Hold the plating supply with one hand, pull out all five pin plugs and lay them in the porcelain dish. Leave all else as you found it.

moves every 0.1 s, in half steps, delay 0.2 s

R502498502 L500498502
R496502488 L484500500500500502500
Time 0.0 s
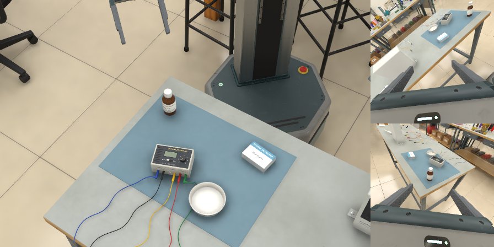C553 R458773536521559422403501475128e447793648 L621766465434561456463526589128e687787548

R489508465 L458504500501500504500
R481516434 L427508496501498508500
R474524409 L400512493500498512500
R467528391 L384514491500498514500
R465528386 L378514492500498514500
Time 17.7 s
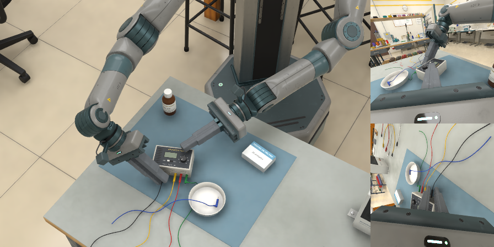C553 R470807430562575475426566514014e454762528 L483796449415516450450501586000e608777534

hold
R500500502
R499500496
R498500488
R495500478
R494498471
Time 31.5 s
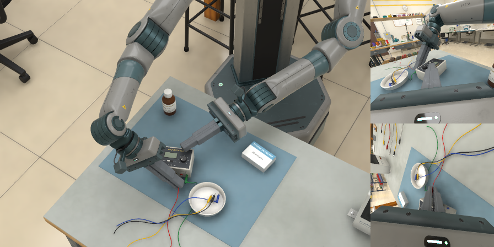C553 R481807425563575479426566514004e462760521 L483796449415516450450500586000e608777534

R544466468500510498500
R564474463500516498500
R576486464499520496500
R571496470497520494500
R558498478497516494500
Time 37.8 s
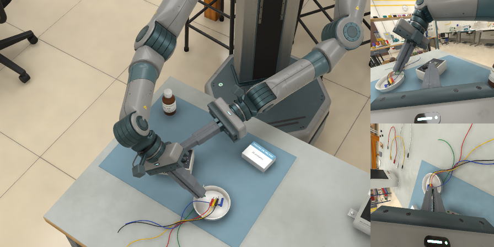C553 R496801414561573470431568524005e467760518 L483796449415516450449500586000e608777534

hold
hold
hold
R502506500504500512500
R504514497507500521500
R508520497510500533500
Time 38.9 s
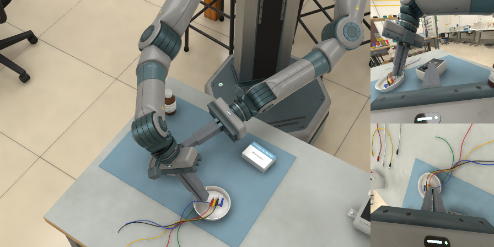C553 R497804414544586476418550528005e471757514 L483796449415516450450500586000e608777534

hold
hold
hold
R502502500
R502504500
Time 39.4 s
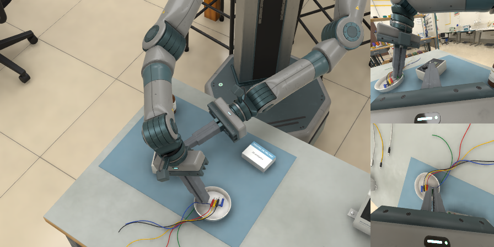C553 R497806413537590478415543530005e473756512 L483796449415516450450501586000e608777534

hold
hold
hold
hold
hold
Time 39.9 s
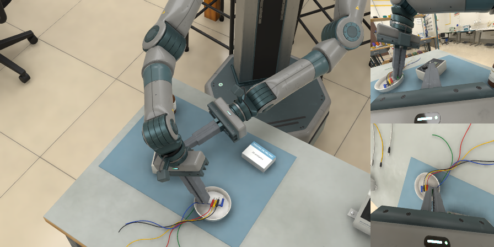C553 R497807413537590478415543530005e473756512 L483796449415516450450500586000e608777534

hold
R504502499500500502510 L506520499505500491500
R506498499500500502509 L506504501503500494500
R504480499 L513486506e507520509
R498456502e505484493 L522466515503502494500e516534514
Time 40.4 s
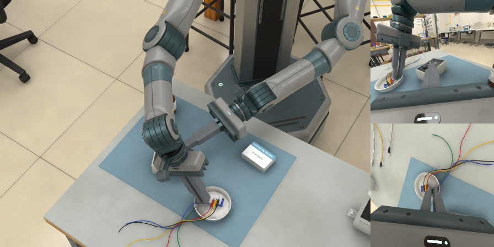C553 R498807413537590478415543530015e474756512 L483796449415516450450501586000e608777534

R489430510 L546450530505504493500e531552522
R480412519500500498527 L569442545505506491540e548558524
R469400528497500490500 L588450553507508489540e558560527
R458392536494500483540 L596456554504508487540
R453392543490500473540 L596464552505510489540e571532507
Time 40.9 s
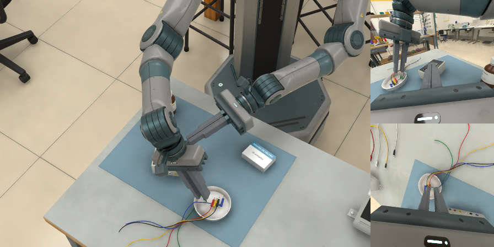C553 R496797413537590478415542531022e472753512 L489790453415521452451500587016e613787538

R453396545490498467540 L589468549505510489540e562526508
R461414541490498469540 L572476541505510493540
R472434532491498475526 L553482531503508496533
R487462520 L531488520
R495482511 L515494510
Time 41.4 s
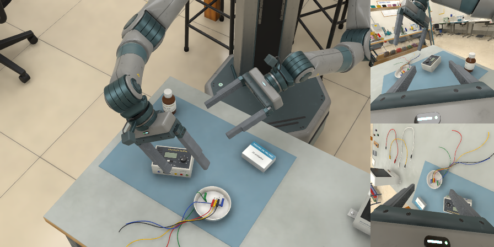C553 R486774422554579472425560526128e457750521 L510782463414530459457501590128e629796541

R503492504500500498500
hold
hold
hold
hold
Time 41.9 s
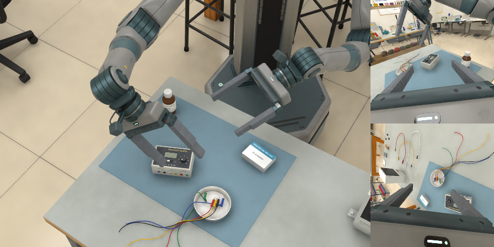C553 R484770423558576471428564525128e455750522 L513781465414531461459500591128e631796541

R501496506 L501498504
R501496508
hold
hold
hold
hold
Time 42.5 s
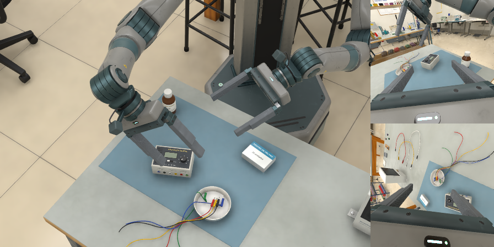C553 R484770424558576471428564525128e455750522 L513781465413531461459500591128e631796541

hold
hold
hold
hold
hold
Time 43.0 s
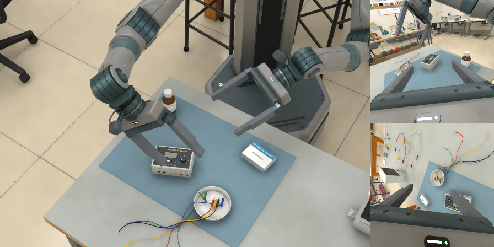C553 R484770424558576471428564525128e455750522 L513781465413531461459500591128e631796541

hold
hold
hold
hold
hold
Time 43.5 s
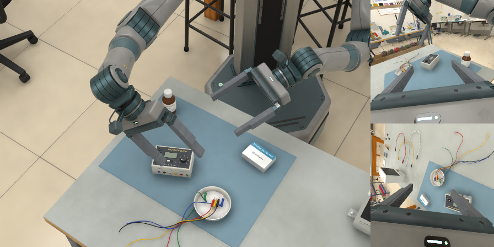C553 R484770424558576471428564525128e455750522 L513781465413531461459500591128e631796541

done
